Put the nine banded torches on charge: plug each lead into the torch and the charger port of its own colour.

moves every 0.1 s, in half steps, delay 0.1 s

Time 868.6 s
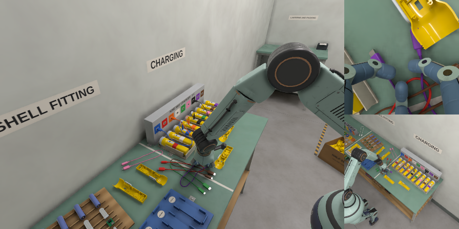C532 R533662400511590541476543413022t500483633i519512647m485508633e571534356

R496488502i502502501
R498496502i497496499
Ri495494498
hold
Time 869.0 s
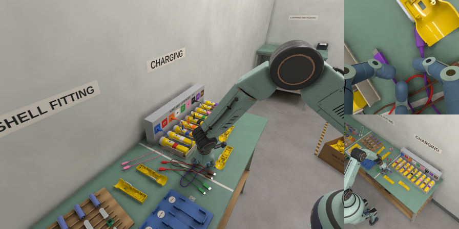C532 R532661400511590541476543413023t500483633i520513648m485508633e571533355

R498500502500502500500i508504497
R491498509506514499500i510505486
R484498519513528495500
R480500522515536493500i503502490
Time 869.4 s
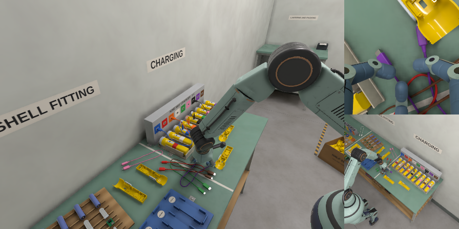C532 R531660402515589543470546416025t500483633i524514639m485508633e570534355

R480500520515536493500i496498497
R484498517513528493500i489494499
R489498515509520495500t500502499i496498498m504498498
R493500509504510498500t500501500i497498500m500500499
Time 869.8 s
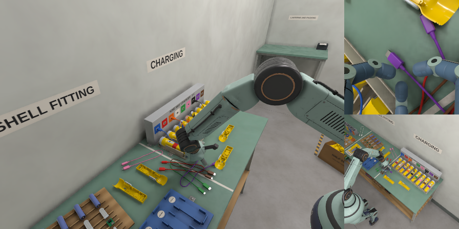C532 R527660406530583546454555430022t500483632i520511633m485508633e564543356

Ri498499499m501499499
R500500500500500500500t500503497i492496496m505497496
Rt500499500i498499500m499501500
Ri498499502m498502502
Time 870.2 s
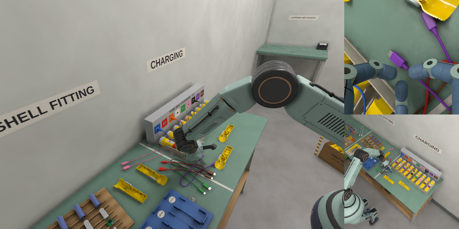C532 R527660407532583546452556432014t500485631i515509630m489506630e563545356

R502504504500494500500
R505510507500486500500m498501501
R507514509500478500500
R507518509498476502500
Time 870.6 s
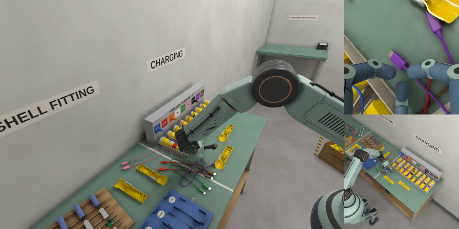C532 R528662408528583549460556428018t500483632i515509633m486509633e564544357

R505520507498486502500
R504520504500496500500
R500516502
R500512500
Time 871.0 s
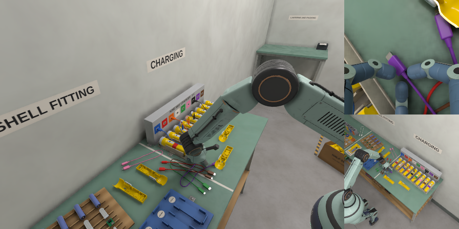C532 R529666409524583550464555425018t500483632i515509633m485509632e564545358

hold
R500506502
hold
Ri500503500m500502501
Rt500505500i495499500m504499501
hold
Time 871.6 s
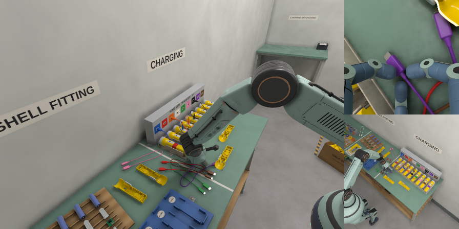C532 R528666409524584549464555425017t500483632i515507632m485507632e564546358

Rt500505500m504499500
Rt500504500i495499500m505499500
Rt500504500m505499500
Rt500502500i498500500m504499500
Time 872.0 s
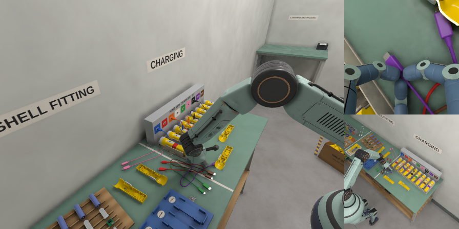C532 R528666409524584549464555425007t500489632i510504632m489505632e564546358

Rt500502499i497500498m503499498
Rt500504498i494498497m506498496
Ri494498496
hold
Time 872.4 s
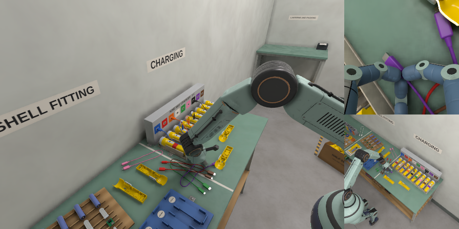C532 R528666409524583550464555425004t500491632i510504633m490505633e564546358

Rt500502499i494498497m506498496
Rt500503498i493497496m507497495
Ri493497495m508497495
Rt500503498i493497495
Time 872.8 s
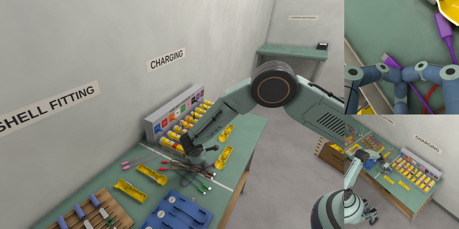C532 R528666409524584550464555425001t500493631i508503632m491503632e563546358

Rt500504498i491496494m509496494
R502498500i491496493m510496493
R502492500t500505497i490496492m510496492
R500484502t500506497i489495492m511495492
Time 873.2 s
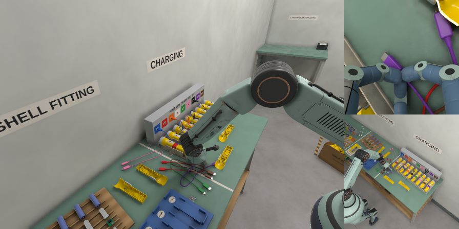C532 R529666409524583550464555425001t500493631i508503632m491503633e564545358

R500478500t500506496i488495491m512495491
R500474500t500507496i488494491
R500472500i487493490m513494490
R500472500t500508495i486493489m514493489
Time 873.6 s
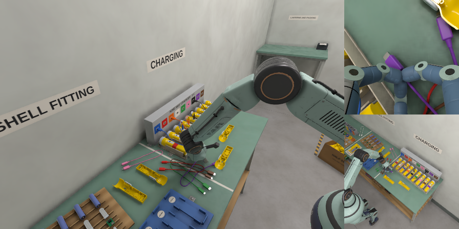C532 R529662409524583550464555425000t500494631i508504632m491503633e565543357

R500478500
R500488500
hold
hold
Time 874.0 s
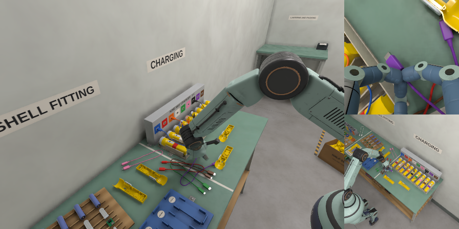C532 R528657409524583550464555425000t500494631i508504633m491503633e567540357

hold
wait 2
R504490480498496502500
R508476459496492502500
R514462441496490502500
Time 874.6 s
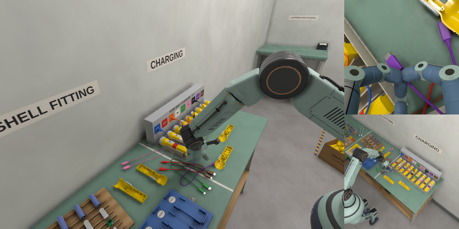C532 R529657408523584549465554424000t500494631i508504633m491503633e567538356

R517456429494488503500
R516452419492484503500
R512448413490480501500
R506444412490478501500
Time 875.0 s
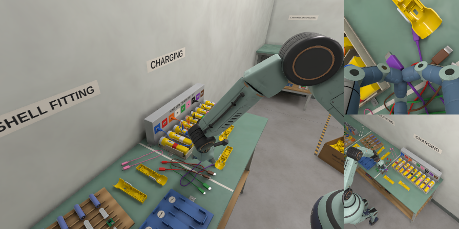C532 R532646390515587547473550418000t500494631i508504633m491503633e577522345

R496444413492476501500
R482446414492476501500
R470444419492474499500
R459442426492472499500
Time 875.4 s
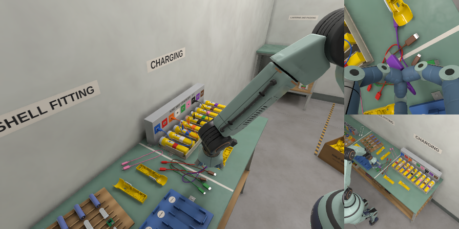C532 R531635373506589545486545412000t500494631i508504633m491503633e584514338

R452438433492472499500
R449432443494472499500
R448424453496472500500
R447418463496472500500
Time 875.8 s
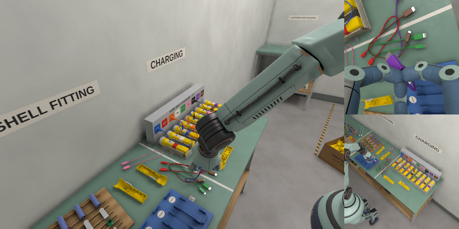C532 R519619357496591540509541409000t500494631i508504633m491503633e591509331

R449416469496470500500
R450412475496470500500
R454410480498472500500
R459406484500472500500
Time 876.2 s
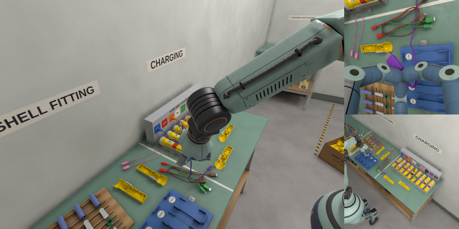C532 R508600350488593536529538412000t500494631i508504633m491503633e595507330

R467402491500472500500
R476400500500474500500
R484398504502476502500
R491398511502478502500
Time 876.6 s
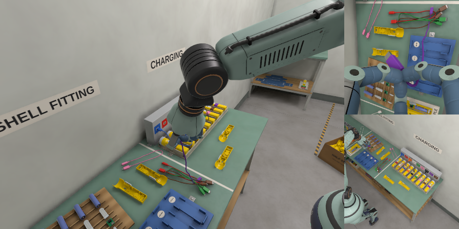C532 R501581348482593533545538419000t500494631i508504633m491503633e598505329

R497398514502478500500
R498406516502482500500
R497414514502486502500
R497430512502488502500
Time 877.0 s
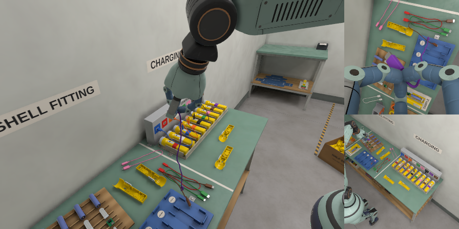C532 R500558351476592531557539428000t500494631i508504633m491503633e602503330

R499444508502492500500
R499460506502494500500
R498474504
R500488502
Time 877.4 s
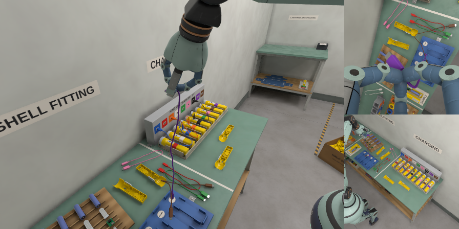C532 R499545353473591530562540432000t500494631i508504633m491503633e602503330

hold
R500500500
hold
hold
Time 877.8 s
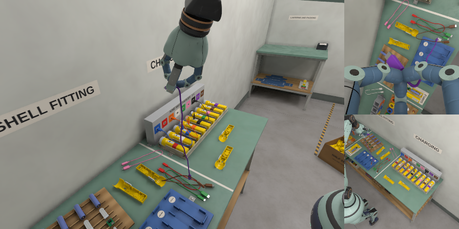C532 R499544353473591530562541433000t500494631i508504633m491503633e601503330

hold
hold
hold
hold
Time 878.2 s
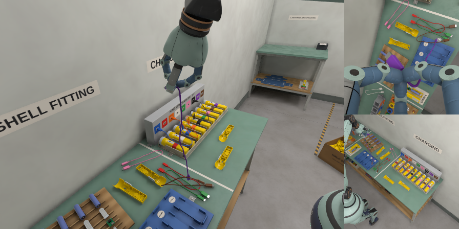C532 R499544353473591530562541433000t500494631i508504633m491503633e601503330

hold
hold
hold
hold
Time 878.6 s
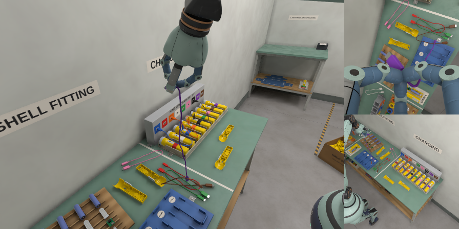C532 R499544353473591530562541433000t500494631i508504633m491503633e601503330

hold
hold
hold
hold
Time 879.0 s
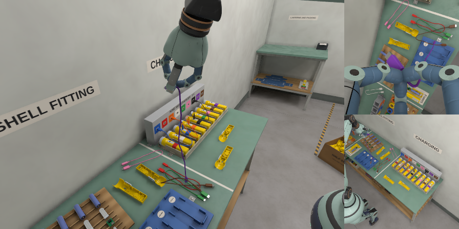C532 R499544353473591530562541433000t500494631i508504633m491503633e601503330

hold
hold
hold
hold
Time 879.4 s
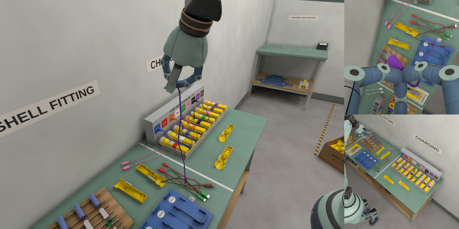C532 R499544353473591530562541433000t500494631i508504633m491503633e601503330

hold
hold
hold
hold
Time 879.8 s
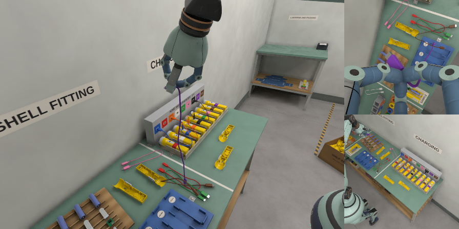C532 R499544353473591530562541433000t500494631i508504633m491503633e601503330

hold
hold
hold
hold
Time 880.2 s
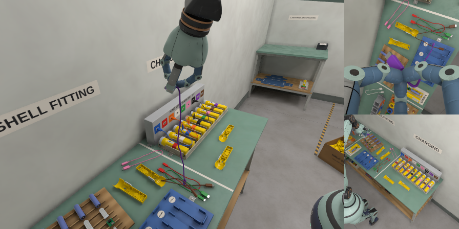C532 R499544353473591530562541433000t500494631i508504633m491503633e601503330

hold
hold
hold
hold
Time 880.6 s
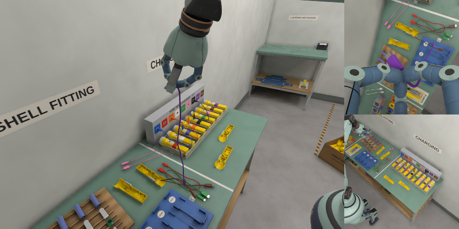C532 R499544353473591530562541433000t500494631i508504633m491503633e601503330

hold
hold
hold
hold
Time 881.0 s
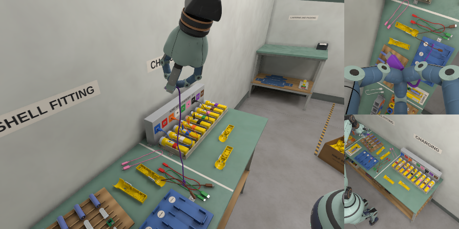C532 R499544353473591530562541433000t500494631i508504633m491503633e601503330

hold
hold
hold
hold
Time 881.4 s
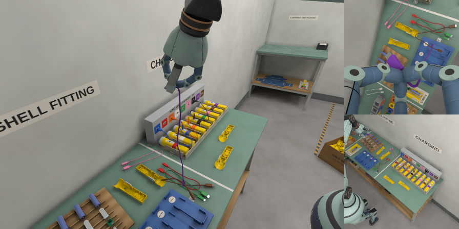C532 R499544353473591530562541433000t500494631i508504633m491503633e601503330

hold
hold
hold
hold
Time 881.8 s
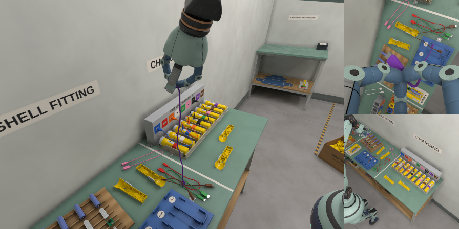C532 R499544353473591530562541433000t500494631i508504633m491503633e601503330

hold
hold
hold
hold
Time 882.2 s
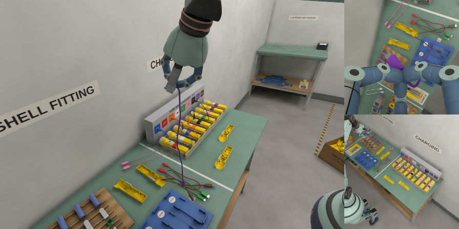C532 R499544353473591530562541433000t500494631i508504633m491503633e601503330

hold
hold
hold
hold
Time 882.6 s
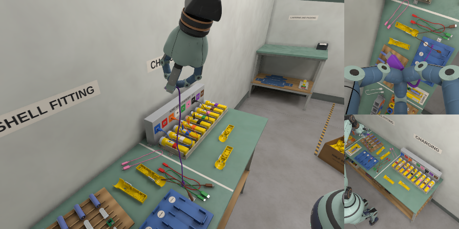C532 R499544353473591530562541433000t500494631i508504633m491503633e601503330

hold
hold
hold
hold
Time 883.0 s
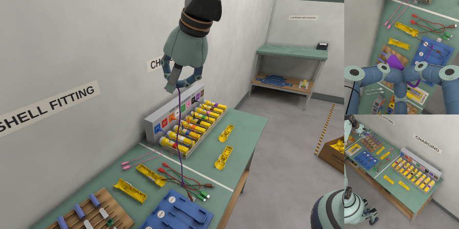C532 R499544353473591530562541433000t500494631i508504633m491503633e601503330

hold
hold
hold
hold
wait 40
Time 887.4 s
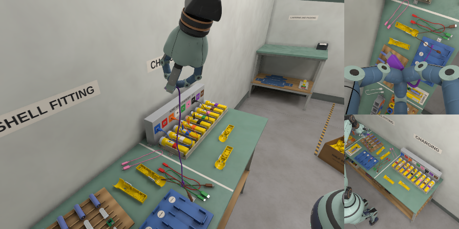C532 R499544353473591530562541433000t500494631i508504633m491503633e601503330

hold
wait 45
B500498500
B500496500
B501494500
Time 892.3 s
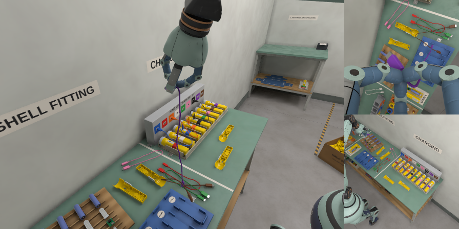C532 R499544353473591530562541433000t500494631i508504633m491503633e601503331

B501492500
B501490500
B501488500
B501485500
